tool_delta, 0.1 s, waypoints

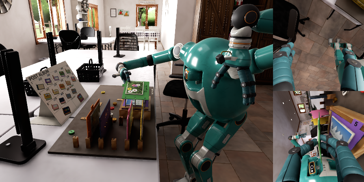R -45 364 1126, 30 16 -94, 3 98 18, 1, tips 0 -9 145, 12 9 146, -12 10 146. L 319 222 590, 0 100 0, -35 0 94, 126, tips 0 75 145, 12 -74 147, -12 -74 147. Base. Camera 1275, 0 35 94, 100 -1 0

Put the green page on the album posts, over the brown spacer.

R503507503502500501499t500530481i500476487m500476487 L500500501500500500500 B500499500
